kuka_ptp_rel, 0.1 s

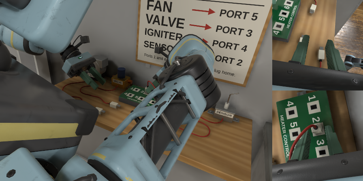R joints 133 -2 -124 37 -20 72 101, 642 45 53, -13 55 -82, 97 23 0, 30. L joints 137 68 -105 126 -57 36 -33, 453 140 104, 20 -80 -57, -97 -24 0, 33. Torso joints 365. Base. Camera 63 -359 433, 67 56 -49, 66 -75 5

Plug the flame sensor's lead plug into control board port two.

R: PTP_REL {A1 1.53, A2 1.45, A3 0.37, A4 0.52, A5 0.00, A6 1.66, A7 0.06}
L: PTP_REL {A1 -0.31, A2 -0.25, A3 -3.13, A4 2.52, A5 -7.55, A6 -4.05, A7 6.39}
